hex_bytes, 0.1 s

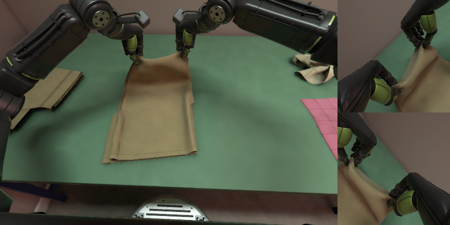R 44 337 498, -10 99 4, -45 -8 89, 1, tips 17 33 124, 21 49 125, 4 50 126, -13 47 122, -28 49 109. L -99 339 466, 7 100 0, -28 2 -96, 5, tips 16 -28 124, 19 -48 125, 5 -48 126, -13 -47 122, -28 -49 109. Base. Head 2 54. Camera 1291, 0 81 58, 100 0 0

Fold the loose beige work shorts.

835795790800800800FEB800800800800800800800800800800800800800800800830860794800800800FFF800800800800800800800800800800800800800800800800800800800800
